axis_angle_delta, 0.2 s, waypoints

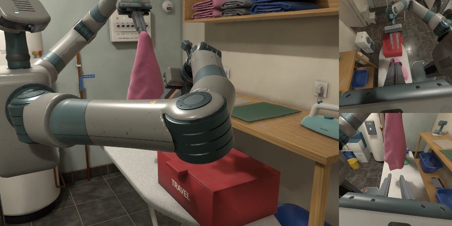R 490 -123 1156, 1 82 -57, 98 -10 -14, 30. L 491 83 1360, 1 -61 -79, -100 -3 1, 2. Base. Camera 37 -1008 1369, 44 86 -25, 89 -46 -2

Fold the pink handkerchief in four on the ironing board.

right position: -0.3 0.0 -0.4; rotation: 0.89 -0.39 -0.25 2.2
left position: 0.0 0.0 0.1; rotation: 0.18 0.04 0.98 6.9; gripper: 0.0
base: 0.0 0.0 0.0
